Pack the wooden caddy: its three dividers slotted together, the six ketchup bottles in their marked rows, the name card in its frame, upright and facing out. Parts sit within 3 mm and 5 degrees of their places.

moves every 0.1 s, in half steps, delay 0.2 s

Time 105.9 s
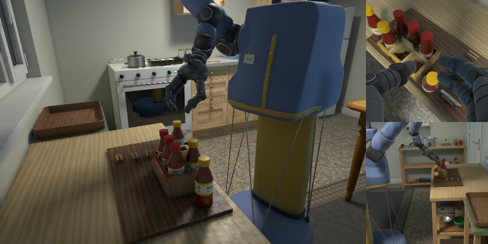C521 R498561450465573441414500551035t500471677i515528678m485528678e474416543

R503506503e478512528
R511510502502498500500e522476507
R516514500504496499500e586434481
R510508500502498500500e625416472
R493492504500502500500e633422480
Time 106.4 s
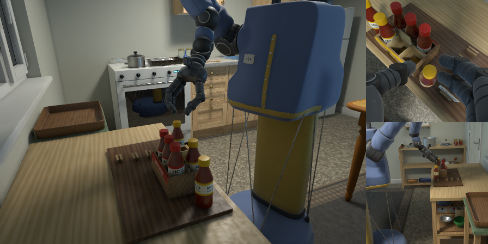C521 R498564452467574441413500550035t500471677i515528678m485528678e479412543

R485486506498502500500e582454499
Re510490514
hold
R500502500
hold
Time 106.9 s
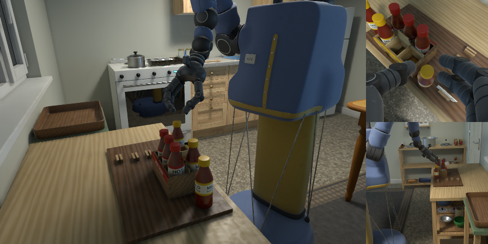C521 R497563453466573441413500550035t500471677i515528678m485528678e513393534

hold
R507508496e450520508
R505520497e433534502
R503536495e410550493
R501544494e395566490
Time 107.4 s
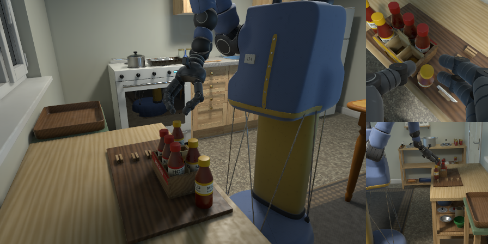C521 R497565452466573441413500550035t500471677i515528678m485528678e509395532

R502544493e390572496
R505536497e398568504
R506522499e413558515
R506512499e429542521
R506506499500500502500e448530523
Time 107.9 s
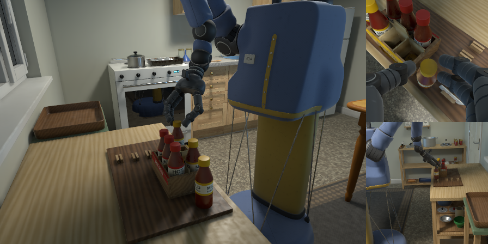C521 R497575451466573441413500550035t500471677i515528678m485528678e491408527

hold
hold
hold
Rt500506500i500495500m500495500
hold
R504500499t500506500i500495500m500495500
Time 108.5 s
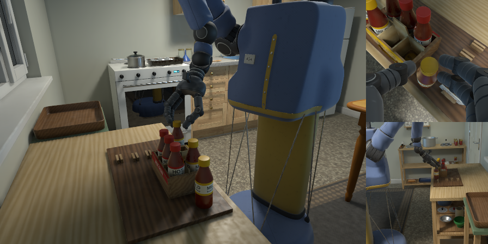C521 R497576451466573441413500550035t500471677i515528678m485528678e489410527

Rt500506500i500499500m500495500
Rt500506500m500495500
Rt500500499m500495500
Rt500503499i500496499m500497499
Rt500508497i500492498m500495498
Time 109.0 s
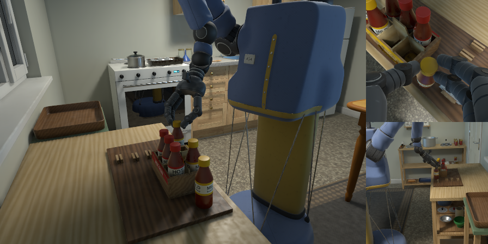C521 R497576451466573441413500550022t500479677i515525679m485522679e489410527

Rt500510497i500492498m500494498
Rm500494498
Rt500509497i500492498m500493498
hold
Rt500510496
Rm500493497
hold
R506492499i500491497e455516535
R506480499t500510496m500492497e439520556
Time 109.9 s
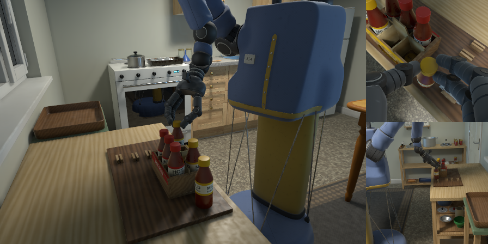C521 R497576451466573441413500550020t500480677i515524678m485521678e489410527

R506460501e429518581
R506436501500502500500t500511496e426516602
R507420496t500512496i500490497m500491497e424520613
R509414487500502500500e427528606
R511426471500502500500e457516570
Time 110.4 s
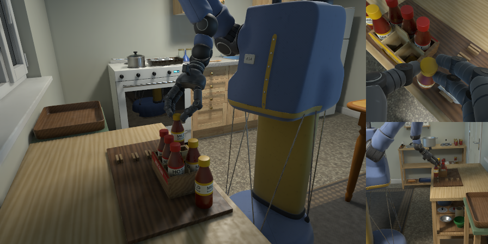C521 R497565451465573442414500551020t500480677i515523678m485521678e479411544

R514444447500502500500e493500524
R521464425e506502484
R526480410498502500500e506510455
R523490408498502500500e505516445
R521494415e502520450
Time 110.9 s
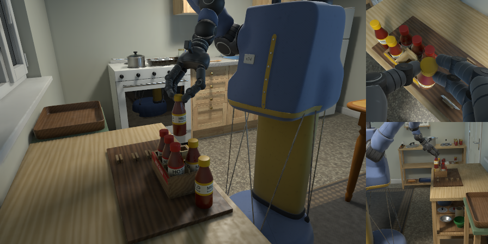C521 R500549438465574442415500552020t500480677i515523678m485521678e483408542

R519494432498502500500
R514496455
R508498475
R506498490
hold
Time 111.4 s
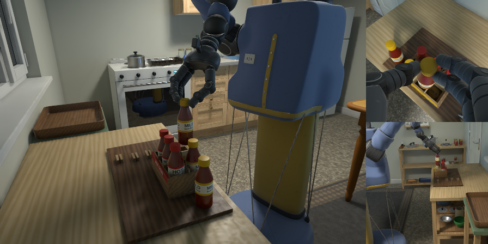C521 R503548420463574443416500554020t500480677i515523678m485521678e488409530

hold
hold
R504504501
R504510501
R504518501
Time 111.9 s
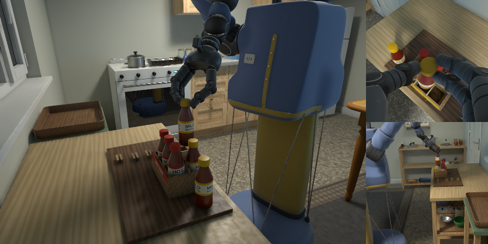C521 R504548419464573442416500554020t500480677i515523678m485521678e488410529

R506526501498500500500
R506538501
R504548501e471536482
R504552501e472538478
R504556501e466544477
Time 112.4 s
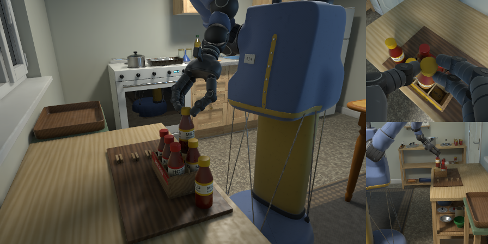C521 R504557419463573442416501554020t500480677i515523678m485521678e487415523

R504554501e464546478
R504550499499498502500e465544482
R502538500
R504528501
R504516501
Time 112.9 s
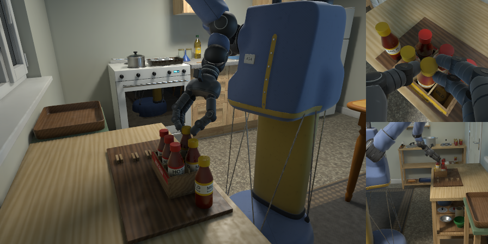C521 R504570419463572441415500553020t500480677i515523678m485521678e485422514

R504508501
R504504499
hold
hold
R504498501
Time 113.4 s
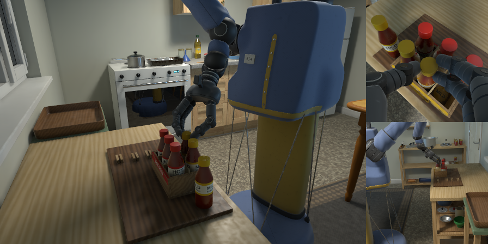C521 R504573419463572441415500553020t500480677i515523678m485521678e484425511

hold
hold
R504502499
hold
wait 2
Rt500506498i500495499m500496499
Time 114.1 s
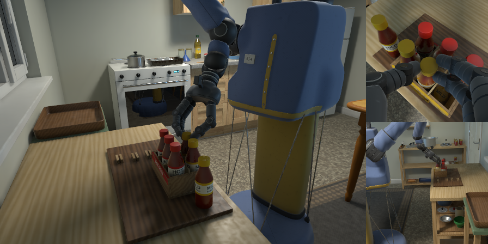C521 R504573419463572441415500553020t500480677i515523678m485521678e484425511

R504502499t500499500i500499500m500499500
Rt500499500i500501500m500501500
Rt500498500i500503500m500503500
R504500501t500497500i500504500m500504500
Rt500492500i500506500m500507500
Rt500494500i500503500m500505500
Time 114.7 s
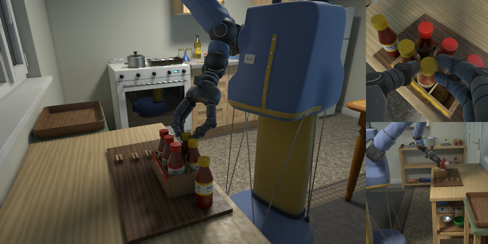C521 R504573419463572441415500553026t500477677i515526679m485523678e484425511

Ri500500499m500503500
hold
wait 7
R504490499
R504474499502498500500
R504454499502496500500
